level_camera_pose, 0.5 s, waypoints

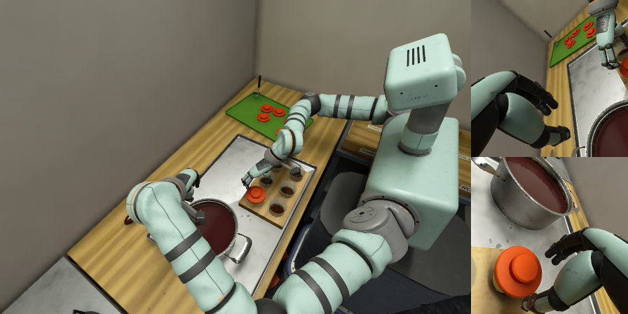R 65 668 446, 0 100 0, -97 0 -24, 56, tips 13 5 105, 18 74 105, 3 73 105. L -121 508 319, -1 98 18, -18 17 -97, 27, tips 12 -19 105, 17 -58 105, 4 -59 105. Base. Camera 772, -1 76 65, 100 2 0
R516667362500600500403500476056t500500500i500500500m500500500 L470627330499598518482517403027t500500500i500500500m500500500 B500500500

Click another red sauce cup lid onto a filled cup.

R522666390501600500404500471056m500499500 L470627330499598518482517403026i499500500
